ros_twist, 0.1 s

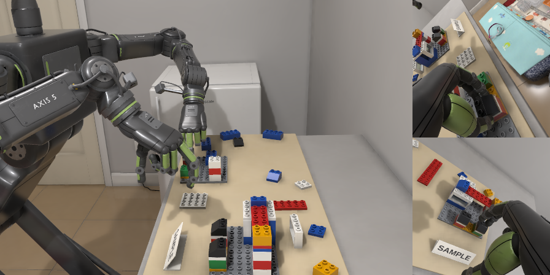R 446 -250 973, 0 1 -100, 100 1 0, 84, tips 14 -3 124, 23 96 126, 6 96 126, -10 40 66, -22 39 59. L 388 113 865, 0 0 -100, -14 99 0, 25, tips 14 -23 124, 23 -64 125, 5 -63 124, -10 -43 56, -22 -42 51. Base. Camera 680 -878 1312, -22 91 -36, 98 22 -5

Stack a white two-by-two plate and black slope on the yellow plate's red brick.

right_twist: {linear: {x: 0.007, y: 0.001, z: -0.003}, angular: {x: 0.00, y: 0.00, z: 0.00}}
right_gripper: {position: 0.084}
right_thumb: {thumb_x: 0.000, thumb_y: 0.000, thumb_z: 0.000}
right_index: {index_x: 0.000, index_y: 0.000, index_z: 0.000}
right_middle: {middle_x: 0.000, middle_y: 0.000, middle_z: 0.000}
right_ring: {ring_x: 0.000, ring_y: 0.000, ring_z: 0.000}
right_little: {little_x: 0.000, little_y: 0.000, little_z: 0.000}
left_twist: {linear: {x: 0.003, y: 0.001, z: 0.026}, angular: {x: 0.00, y: 0.00, z: 0.00}}
left_gripper: {position: 0.012}
left_thumb: {thumb_x: -0.015, thumb_y: 0.140, thumb_z: 0.040}
left_index: {index_x: 0.005, index_y: -0.061, index_z: 0.016}
left_middle: {middle_x: 0.000, middle_y: -0.066, middle_z: 0.021}
left_ring: {ring_x: 0.000, ring_y: 0.000, ring_z: 0.000}
left_little: {little_x: 0.000, little_y: 0.000, little_z: 0.000}
cmd_vel: {linear: {x: 0.000, y: 0.000}, angular: {z: 0.00}}
